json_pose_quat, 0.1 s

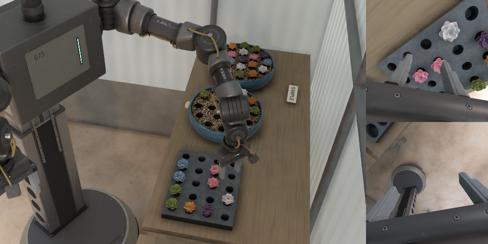R 482 -411 485, 0 0 -100, 0 -100 0, 110. L 627 246 117, 0 0 -100, -34 -94 0, 52. Base. Camera 1128 -640 1289, -45 57 -69, 77 64 2
{"right": {"position": [0.482, -0.411, 0.485], "rotation": [0.001, 1.000, 0.000, 0.000], "gripper": 0.110}, "left": {"position": [0.627, 0.246, 0.117], "rotation": [0.000, -0.985, 0.172, 0.002], "gripper": 0.052}, "base": [0.000, 0.000, 0.000]}

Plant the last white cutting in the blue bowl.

{"left": {"position": [0.656, 0.208, 0.106], "rotation": [0.000, -0.988, 0.156, 0.002]}}
